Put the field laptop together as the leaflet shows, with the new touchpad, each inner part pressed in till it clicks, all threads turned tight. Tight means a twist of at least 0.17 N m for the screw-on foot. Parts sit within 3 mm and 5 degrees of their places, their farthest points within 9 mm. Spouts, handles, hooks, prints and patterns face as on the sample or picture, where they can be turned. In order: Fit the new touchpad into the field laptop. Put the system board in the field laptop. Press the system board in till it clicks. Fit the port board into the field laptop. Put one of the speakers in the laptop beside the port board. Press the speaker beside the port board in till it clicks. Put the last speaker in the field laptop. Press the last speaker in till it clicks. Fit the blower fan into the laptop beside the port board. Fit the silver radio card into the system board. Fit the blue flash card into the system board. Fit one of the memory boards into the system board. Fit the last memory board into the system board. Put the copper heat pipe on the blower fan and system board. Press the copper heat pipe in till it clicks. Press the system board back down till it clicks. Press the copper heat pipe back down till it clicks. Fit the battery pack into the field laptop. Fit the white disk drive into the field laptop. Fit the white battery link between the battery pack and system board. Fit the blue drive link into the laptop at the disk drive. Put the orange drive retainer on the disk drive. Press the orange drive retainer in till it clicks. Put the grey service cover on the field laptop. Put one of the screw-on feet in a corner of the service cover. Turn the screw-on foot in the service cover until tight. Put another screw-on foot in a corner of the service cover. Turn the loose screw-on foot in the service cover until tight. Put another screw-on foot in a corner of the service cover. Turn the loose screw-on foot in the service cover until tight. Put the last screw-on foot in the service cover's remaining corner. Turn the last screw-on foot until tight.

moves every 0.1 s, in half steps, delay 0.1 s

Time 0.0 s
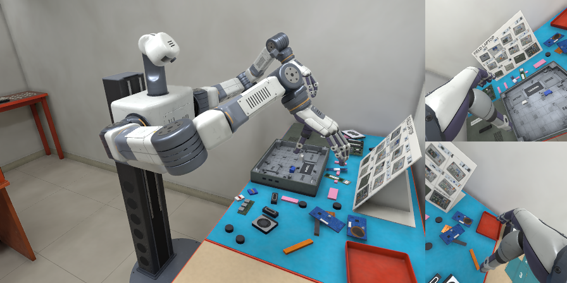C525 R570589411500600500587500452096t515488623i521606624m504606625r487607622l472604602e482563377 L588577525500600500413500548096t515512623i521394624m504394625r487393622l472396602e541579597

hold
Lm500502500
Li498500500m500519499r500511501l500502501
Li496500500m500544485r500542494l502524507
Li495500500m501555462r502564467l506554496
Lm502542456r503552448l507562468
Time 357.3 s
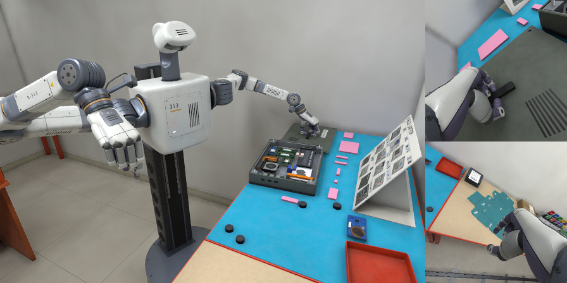C525 R454576378500600500573500432015t515525625i515568625m506543574r490541566l478539560e361558413 L628656591500600500413500549007t517470607i518440609m506457574r490459566l479461559e534580622

Lt502485493i503514491r500500497
Lt501485493i503515491m500500497l501500497
Lt501484492i503517490m500500497r500500497
Lt501484492m500500497r500500497l501499498
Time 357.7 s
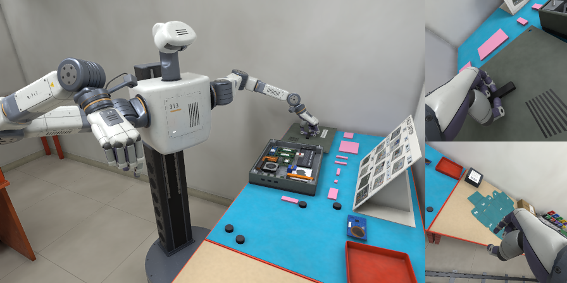C525 R454575378500600500573500432015t515525625i515568625m506543574r490541566l478539560e361558413 L628656591500600500413500549005t518468606i519440608m506457571r490460564l479460557e533580622

Lm500500497l500500498
Lm500500497r500500497l500500498
hold
Lt501484491m500500497r500499497l500499498
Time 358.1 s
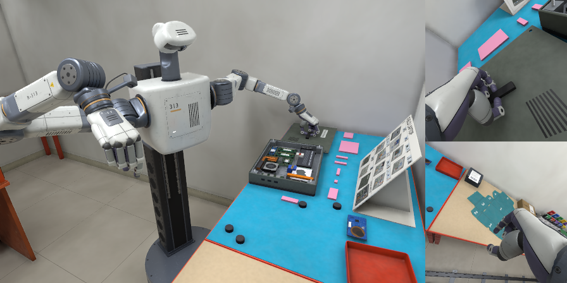C525 R454575378500600500573500432015t515525625i515568625m506543574r490541566l478539560e361558413 L628656591500600500413500549004t518468606i519440608m506456567r490460560l479460554e533580622

hold
Lm500500497r500499498l500499498
hold
Lm500499498r500499498
L500498500
L500496500
L500488500
L500476500
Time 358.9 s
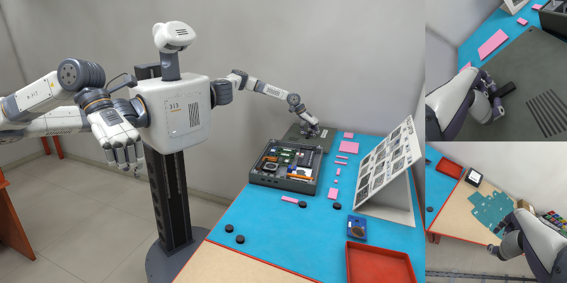C525 R454575378500600500573500432015t515525625i515568625m506543574r490541566l478539560e361558413 L628656591500600500413499549005t518468607i519440609m506455563r490458556l478459551e533580622

L500462500
L499454498
L495448489
L488446477
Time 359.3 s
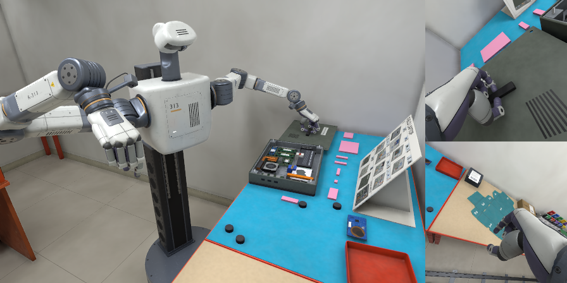C525 R454575378500600500573500432015t515525625i515568625m506543574r490541566l478539560e361558413 L628651591500600501413500549005t518468607i519440609m506455563r490458556l478459551e532578623

L480446465
L473450457
L473450459e482480504
L484448474
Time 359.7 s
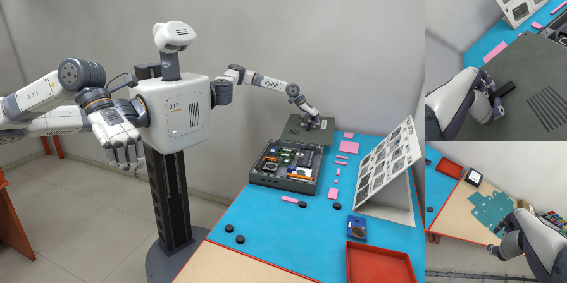C525 R454575378500600500573500432015t515525625i515568625m506543574r490541566l478539560e361558413 L624640584500600501413500549005t518468607i519440609m506455563r490458556l478459551e529571623

L495456493
hold
hold
hold
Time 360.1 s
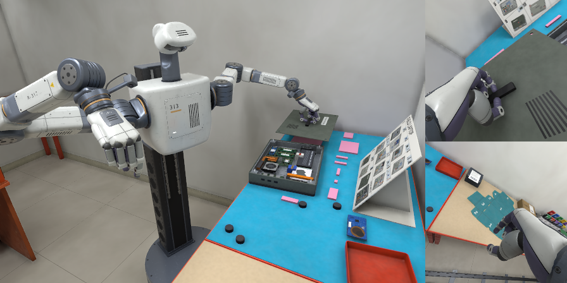C525 R454575378500600500573500432015t515525625i515568625m506543574r490541566l478539560e361558413 L623634582500600501413499549005t518468607i519440609m506455563r490458556l478459551e527570624

hold
L499496498
hold
L499496498
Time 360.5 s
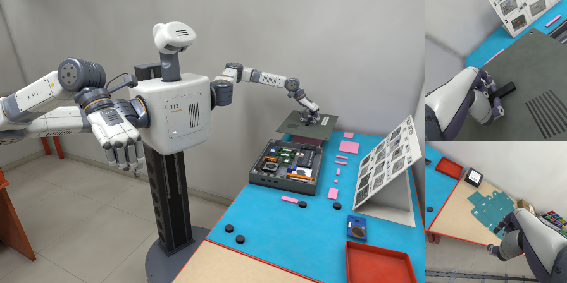C525 R454575378500600500573500432015t515525625i515568625m506543574r490541566l478539560e361558413 L623634582500600500413499549005t518468607i519440609m506455563r490458556l478459551e527570624

L499496498
hold
hold
hold
